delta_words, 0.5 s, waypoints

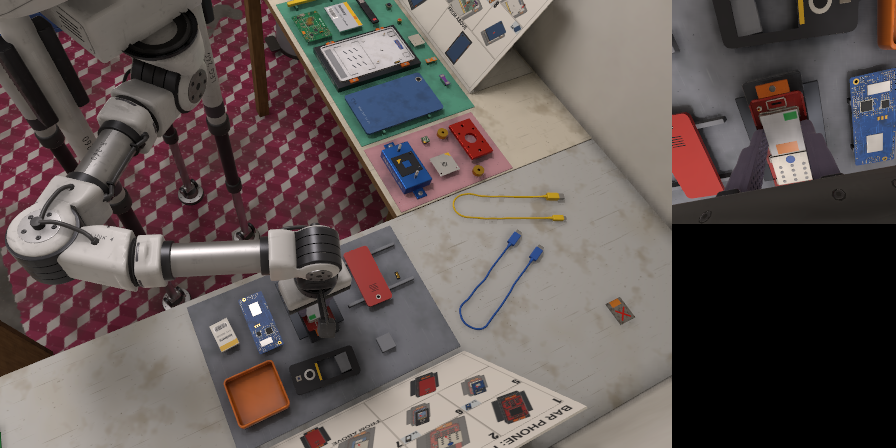R 14 872 306, 0 100 1, -90 1 -44, 35. Camera 910, 6 88 48, 100 -6 0

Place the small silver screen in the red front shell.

R down 4 open 15
